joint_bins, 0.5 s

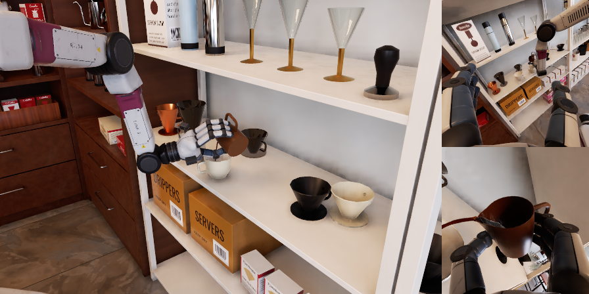R joints 84 11 -4 74 62 92 20, 524 -575 152, 28 -94 20, -47 5 88, 59, tips 0 -43 145, 23 33 147, 0 34 147, -23 36 146. L joints 143 19 -8 125 -94 76 80, 460 119 404, 30 -95 -8, -88 -24 -41, 126, tips 0 76 145, 23 -74 147, 0 -74 147, -23 -74 147. Torso joints 296. Camera -433 -729 535, 91 17 -39, 17 -99 -2

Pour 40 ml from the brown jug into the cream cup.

138 137 139 139 124 116 164 91 128 128 128 128 128 128 128 128 128 128 128 128 128 128 128 128 128 128 128 255 128 128 128 128 128 128 128 128 128 128 128 128 128
